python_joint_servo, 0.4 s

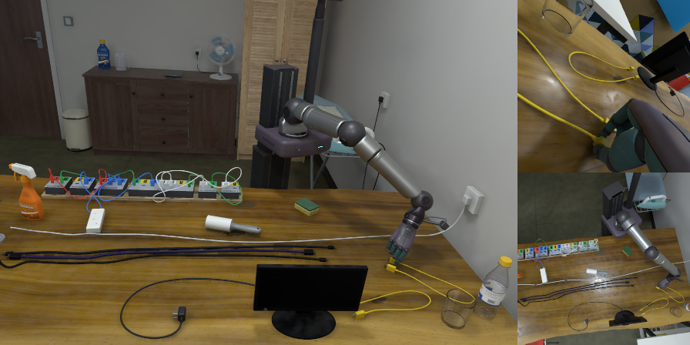R joints -2 87 36 45 97 -72 -74, 706 58 772, -14 -8 -99, 49 -87 0, 0, tips 15 36 124, 16 57 126, 7 44 65, -10 41 57, -21 40 52. Torso joints 735. Base. Camera 1424 -1006 1647, -77 47 -43, 49 87 7
arm.servo_j([-0.029, 1.523, 0.636, 0.781, 1.688, -1.264, -1.298])
arm.gripper.move(0.000)
arm.move_thumb(0.015, 0.036, 0.124)
arm.move_index(0.016, 0.057, 0.126)
arm.move_middle(0.007, 0.044, 0.065)
arm.move_ring(-0.010, 0.041, 0.057)
arm.move_little(-0.021, 0.040, 0.052)
torso.move(0.735)
base.move(0.000, 0.000, 0.000)

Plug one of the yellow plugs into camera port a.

arm.servo_j([0.067, 1.313, 0.663, 1.061, 1.704, -1.298, -1.235])
arm.move_thumb(0.017, 0.053, 0.118)
arm.move_index(0.019, 0.039, 0.118)
arm.move_middle(0.007, 0.045, 0.063)
arm.move_ring(-0.010, 0.043, 0.056)
arm.move_little(-0.021, 0.041, 0.051)
